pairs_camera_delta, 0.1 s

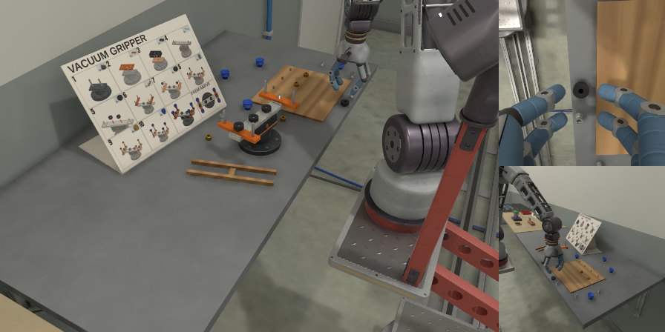R 303 -250 1336, -1 76 65, -88 -31 36, 36, tips 19 -26 147, 18 26 147, -18 26 147, -18 -26 147. Base. Camera 750, 0 -76 -65

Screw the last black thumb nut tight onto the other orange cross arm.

position x=+2 y=+7 z=+9 rotation rx=+0.3 ry=+0.3 rz=-0.2 thumb thumb_x=+0 thumb_y=+1 thumb_z=+0 index index_x=+0 index_y=+0 index_z=+0 middle middle_x=+0 middle_y=+0 middle_z=+0 ring ring_x=+0 ring_y=+0 ring_z=+0 | base forward=+0 left=+0 turn_left=+0.0
